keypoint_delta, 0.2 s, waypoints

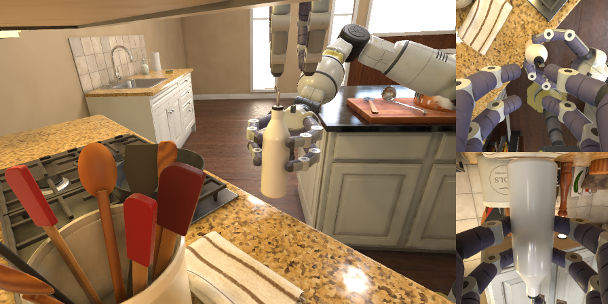R 98 255 541, -44 0 -90, 90 0 -44, 50, tips 30 -37 233, 29 39 233, -29 38 233, -29 -36 233. L 123 58 532, 0 100 0, 12 0 99, 35, tips 29 31 234, 29 -30 234, -29 -31 234, -29 30 234. Camera 427, -2 42 91, 100 4 0

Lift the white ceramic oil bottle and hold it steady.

R491496484513500494486500507t500538485i500445475m500447477r500550478 L500528500501499504500499495t500500500i500500500m500500500r500500500
